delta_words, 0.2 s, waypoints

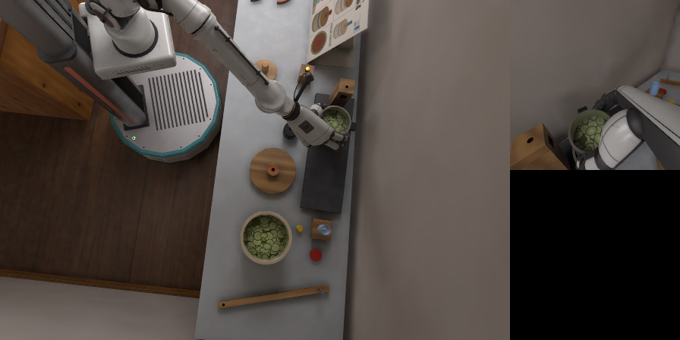R 281 1070 345, 56 75 34, 51 1 -86, 104, tips 22 5 177, 34 130 178, 9 131 178, -14 61 80, -31 59 72. Base. Camera 1209, 1 99 16, 100 -1 0

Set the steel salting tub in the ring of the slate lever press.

R right 20 down 4 away 2 ccw 4 close 15t502534498i499483501m500485499r499500500l501500500 B500500500
